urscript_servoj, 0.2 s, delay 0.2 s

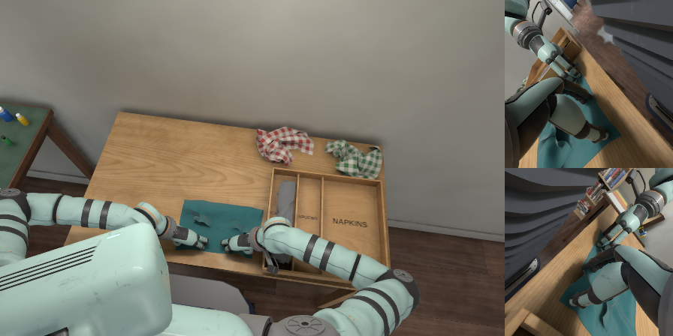R joints 34 54 -69 117 77 -50 -15, 283 -101 13, 1 1 -100, 0 100 1, 53, tips 12 7 106, 18 71 107, 3 76 105. L joints 47 47 -83 117 60 -44 10, 279 45 13, 1 -1 -100, -7 100 -1, 57, tips 12 -6 105, 18 -75 106, 3 -76 105. Torso joints 311. Base. Camera 52 -138 985, 47 3 -88, 14 -99 3
servoj([0.5941, 0.9351, -1.1963, 2.0502, 1.3441, -0.8713, -0.2625]) # right
rq_move(86) # right
set_thumb([0.012, 0.007, 0.106]) # right
set_index([0.018, 0.071, 0.107]) # right
set_middle([0.003, 0.076, 0.105]) # right
servoj([0.8126, 0.8171, -1.4526, 2.0403, 1.0500, -0.7677, 0.1669]) # left
rq_move(74) # left
set_thumb([0.012, -0.006, 0.105]) # left
set_index([0.018, -0.075, 0.106]) # left
set_middle([0.003, -0.076, 0.105]) # left
set_torso([0.311])
set_base([0.000, 0.000, 0.0000])

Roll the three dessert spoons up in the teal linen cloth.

servoj([0.5926, 0.9211, -1.1997, 2.0368, 1.3407, -0.8672, -0.2671]) # right
rq_move(255) # right
set_thumb([0.014, 0.040, 0.099]) # right
set_index([0.017, 0.046, 0.102]) # right
set_middle([0.003, 0.054, 0.103]) # right
servoj([0.8140, 0.8013, -1.4540, 2.0235, 1.0508, -0.7648, 0.1632]) # left
rq_move(148) # left
set_thumb([0.013, -0.019, 0.104]) # left
set_index([0.018, -0.064, 0.105]) # left
set_middle([0.003, -0.066, 0.105]) # left
